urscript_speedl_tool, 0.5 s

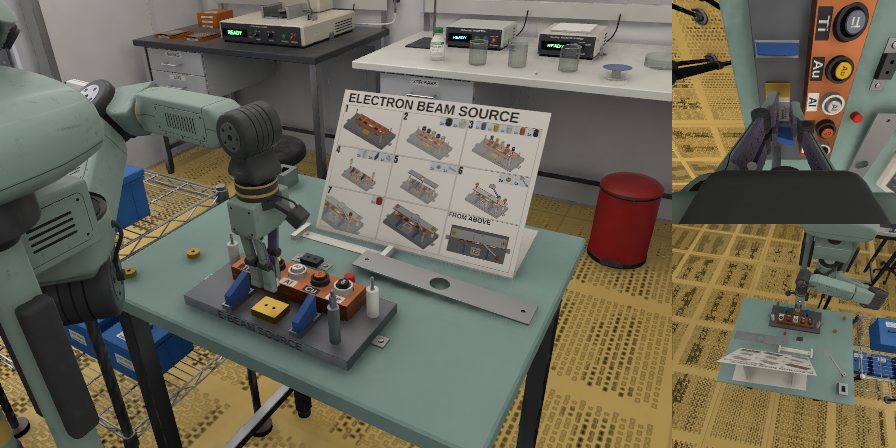R -134 505 747, 0 100 1, 54 -1 84, 13. Base. Camera 595, -2 49 87, 100 5 0

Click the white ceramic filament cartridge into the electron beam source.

speedl(in_tool([-0.004, -0.013, 0.033, 0.00, 0.00, 0.00]), a=5)
rq_move(239)
set_base([0.000, 0.000, 0.000])
